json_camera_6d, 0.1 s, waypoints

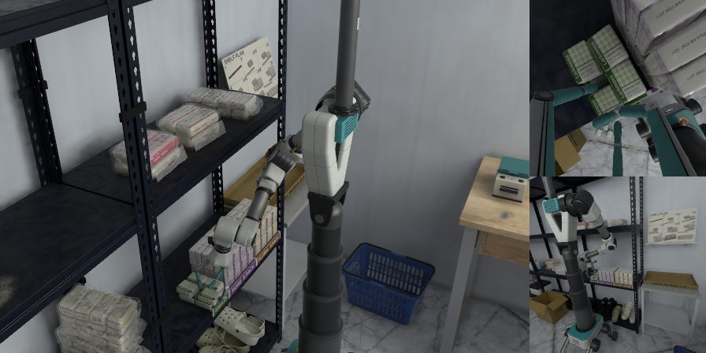R -189 410 2107, -20 79 57, 98 15 14, 77, tips 0 -47 200, -31 -18 157, -45 26 200. Base. Camera 2117, 0 -87 -49
{"arm": {"position": [-0.189, 0.410, 2.107], "rotation": [-0.027, -0.591, 0.806, 0.979, 0.149, 0.141], "gripper": 0.077, "thumb": [0.000, -0.047, 0.200], "index": [-0.031, -0.018, 0.157], "middle": [-0.045, 0.026, 0.200]}, "base": [0.000, 0.000, 0.000]}

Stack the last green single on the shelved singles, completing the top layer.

{"arm": {"position": [-0.204, 0.406, 2.114], "rotation": [-0.026, -0.596, 0.803, 0.976, 0.158, 0.149], "gripper": 0.077, "thumb": [0.000, -0.047, 0.199], "index": [-0.031, -0.017, 0.157], "middle": [-0.045, 0.026, 0.199]}, "base": [0.000, 0.000, 0.000]}
